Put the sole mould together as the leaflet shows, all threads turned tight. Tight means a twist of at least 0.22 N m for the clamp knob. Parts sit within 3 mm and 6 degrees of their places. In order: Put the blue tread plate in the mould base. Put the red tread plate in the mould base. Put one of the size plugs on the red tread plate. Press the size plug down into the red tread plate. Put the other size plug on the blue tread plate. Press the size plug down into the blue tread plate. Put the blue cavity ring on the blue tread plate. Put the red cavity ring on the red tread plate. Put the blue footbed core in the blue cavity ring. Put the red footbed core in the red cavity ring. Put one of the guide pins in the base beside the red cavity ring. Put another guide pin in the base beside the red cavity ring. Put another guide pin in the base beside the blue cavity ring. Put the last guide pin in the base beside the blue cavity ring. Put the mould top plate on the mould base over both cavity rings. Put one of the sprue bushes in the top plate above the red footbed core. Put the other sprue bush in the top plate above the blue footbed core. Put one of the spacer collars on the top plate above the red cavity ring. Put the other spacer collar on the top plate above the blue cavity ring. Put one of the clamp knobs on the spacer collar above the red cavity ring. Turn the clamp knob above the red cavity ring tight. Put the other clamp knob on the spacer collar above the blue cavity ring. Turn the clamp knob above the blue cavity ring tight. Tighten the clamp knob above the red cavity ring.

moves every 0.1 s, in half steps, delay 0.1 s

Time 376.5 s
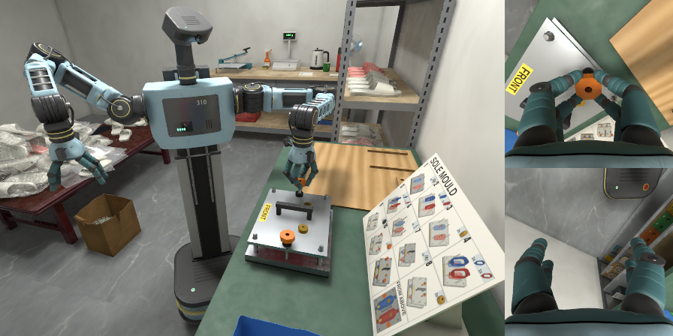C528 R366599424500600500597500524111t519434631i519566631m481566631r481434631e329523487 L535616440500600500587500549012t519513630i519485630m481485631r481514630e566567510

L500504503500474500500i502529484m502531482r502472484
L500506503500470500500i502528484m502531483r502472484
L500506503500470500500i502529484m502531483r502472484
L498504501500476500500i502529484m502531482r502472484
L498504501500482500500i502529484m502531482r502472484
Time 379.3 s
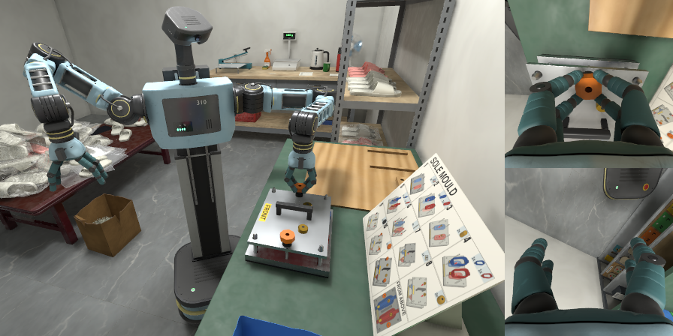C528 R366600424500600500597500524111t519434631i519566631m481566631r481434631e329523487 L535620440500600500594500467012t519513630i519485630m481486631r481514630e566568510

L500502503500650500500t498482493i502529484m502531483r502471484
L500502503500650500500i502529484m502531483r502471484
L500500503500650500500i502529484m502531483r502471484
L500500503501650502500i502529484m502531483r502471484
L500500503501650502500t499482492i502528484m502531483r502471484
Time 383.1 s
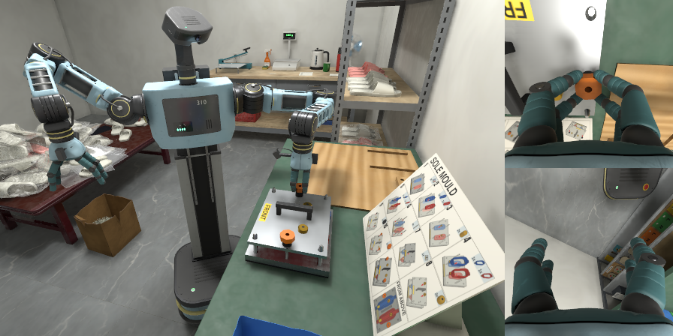C528 R366599424500600500597500524111t519434631i519566631m481566631r481434631e329523487 L535620440500600501525499597014t519514631i519484630m481484631r481515630e566570510

L500502500500470500500t500508500i500494500m500494500r500507500
L500502500500436500500t500509500i500491501m500493500r500509501
L500500503500400500500t499508500i500491501m500493500
L500498503500374500500t500503500i500498501m500497500r500503501
L500498503499362498500
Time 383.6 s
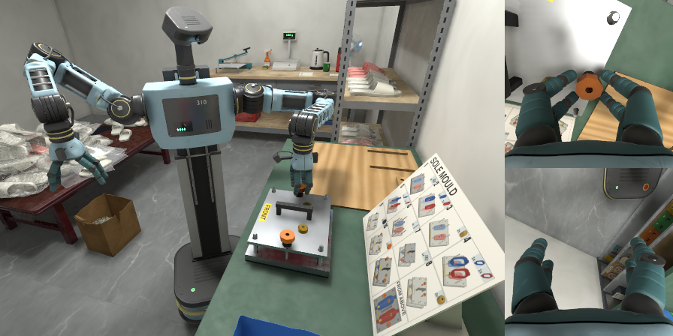C528 R366600424500600500597500524111t519434631i519566631m481566631r481434631e329523487 L535621440500600501487499599034t519525631i519475631m481476631r481524631e565571510

L500498503499358498500t500499500r500499500
L498498501499358498500
L498500501499358498500
L498500501500358500500
L500500503500358500500
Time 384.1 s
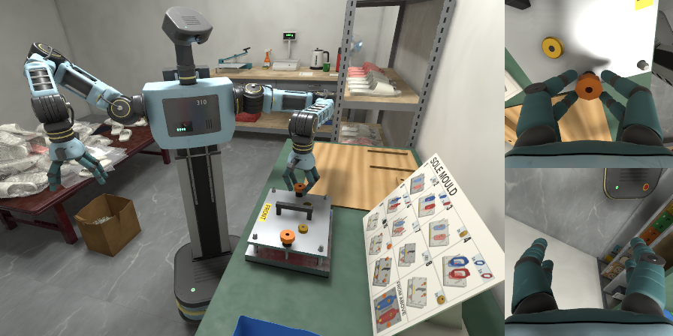C528 R366599424500600500597500524111t519434631i519566631m481566631r481434631e329523487 L535621440500600501411500546031t519524631i519476631m481476631r481524631e565571510

L500498503500358500500
L500498503499358498500e501494502
L500498503500358497500
L498500501500358497500
L498500501500358500500
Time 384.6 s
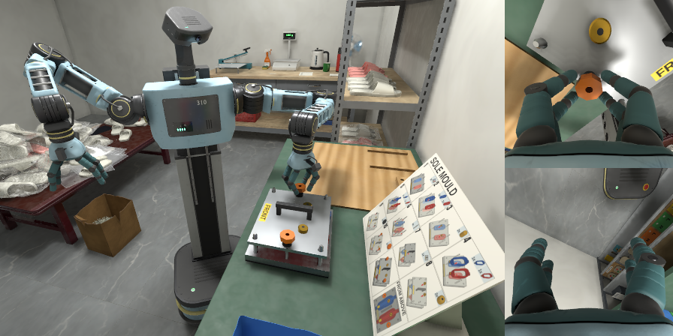C528 R366600424500600500597500524111t519434631i519566631m481566631r481434631e329523487 L535621440500600501412500453031t519524631i519476631m481476631r481524631e565571510

L500500500499356498500
L501498502499356498500
L500498503499358498500
L500498503500358500500
L500500503500358500500
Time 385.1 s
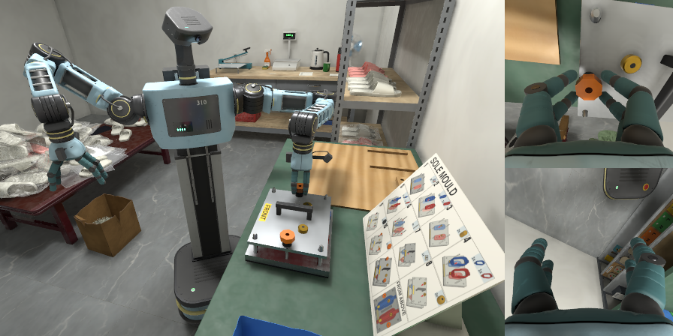C528 R366599424500600500597500524111t519434631i519566631m481566631r481434631e329523487 L535621440500600500489500401031t519524631i519476631m481476631r481524631e565571510

L498500501500358500500
L498500501502358499500
L498498501502358499500
L500500503502358499500e500494497
L500500503499358498500
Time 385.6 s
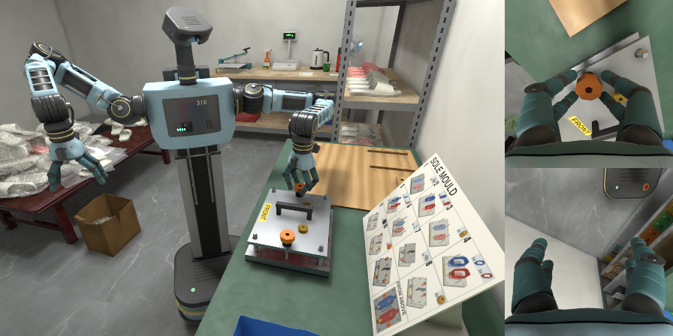C528 R366599424500600500597500524111t519434631i519566631m481566631r481434631e329523487 L535621440500600501576501435031t519524631i519476631m481476631r481524631e565572510

L500500503499356498500
L500498503499356498500
L500498500500356500500
L500498500500370500500
L498500501500410500500
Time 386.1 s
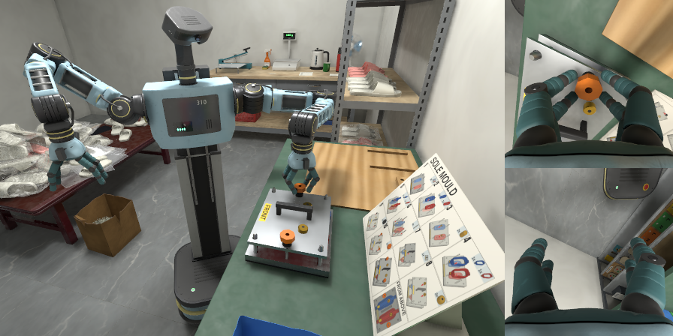C528 R366599424500600500597500524111t519434631i519566631m481566631r481434631e329523487 L535621440500600501596500526031t519524631i519476631m481476631r481524631e565571510

hold
L500498503500482500500
hold
hold
L500500503500506500500t500498500i500502500m500502500r500497500
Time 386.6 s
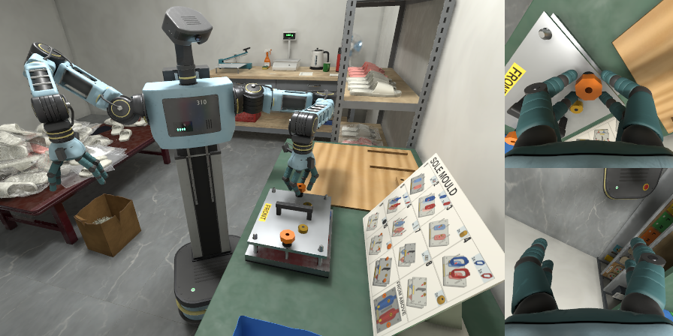C528 R366599424500600500597500524111t519434631i519566631m481566631r481434631e329523487 L535621440500600501584500554031t519524631i519476631m481476631r481524631e565571510

L498500501500512500500t500495500i500505500m500505500r500495500
L498500501500514500500r500495500
L498498501500514500500t500495500i500505500m500505500r500495500
L500498503500514500500t500495500i500505500m500505500r500495500
L500498503500514500500i500505500m500505500r500495500
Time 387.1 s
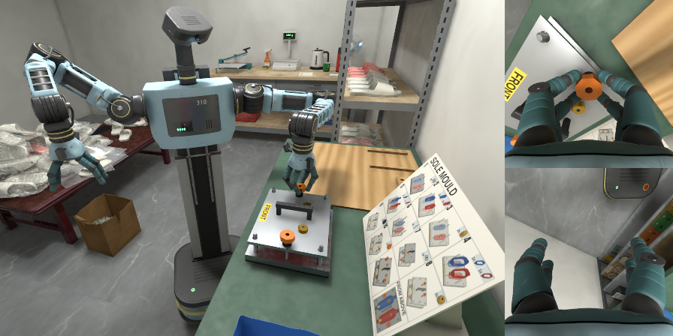C528 R366599424500600500597500524111t519434631i519566631m481566631r481434631e329523487 L535621440500600501588500548021t519518631i519481631m481481631r481519631e565571509

L500500503500514500500t500501500i500502500m500501500r500499500
L500500503500520500500t500493497i500512495m500512495r500487495
L500500503500554500500t500486494i500523489m500523490r500476489
L501500502498596501500t500480490i500531483m500531483r500468482
L501498502498628501500t500482492
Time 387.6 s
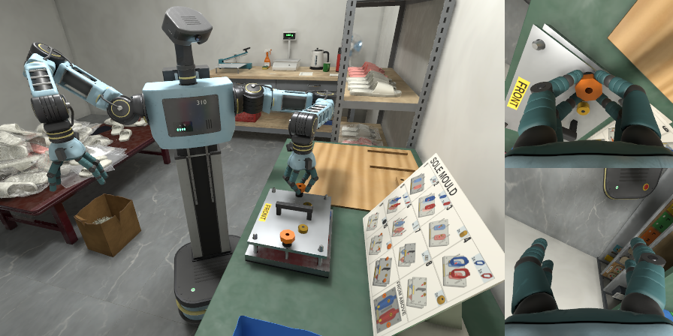C528 R366600424500600500597500524111t519434631i519566631m481566631r481434631e329523487 L535621440500600501595500530014t519514630i519485630m481484630r481516631e565572510

L500498503498644501500
L498498501500650500500t499484493
L498498501500652500500
L498498501500652500500
L500498503500652500500e500492497
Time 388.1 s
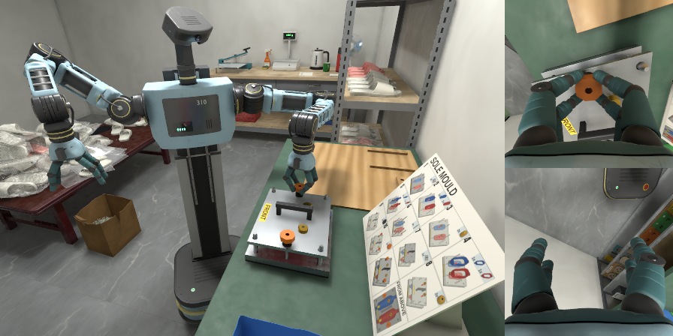C528 R367599424500600500597500524111t519434631i519566631m481566631r481434631e329523487 L535621440500600501578500438012t519513629i519485630m481485630r481515631e565572510

L500498503500652500500
L500498503500652500500
L500498503501652502500
L500498503500652503500
L500498503500652503500
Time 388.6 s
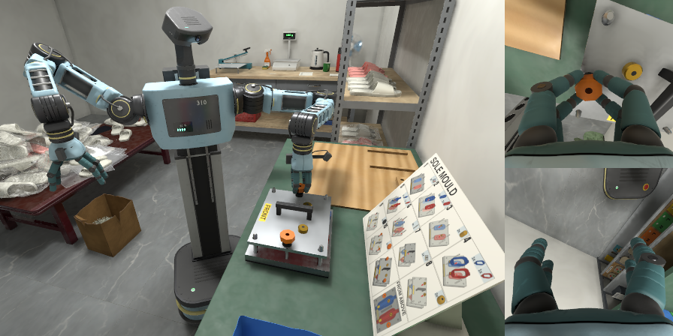C528 R366600424500600500597500524111t519434631i519566631m481566631r481434631e329523487 L535621440500600501486501401012t519513629i519485630m481485630r481515631e565571510

L500498503498652501500
L500498503500652500500
L500498503500652500500
L500498503501652502500
L500498503501652502500
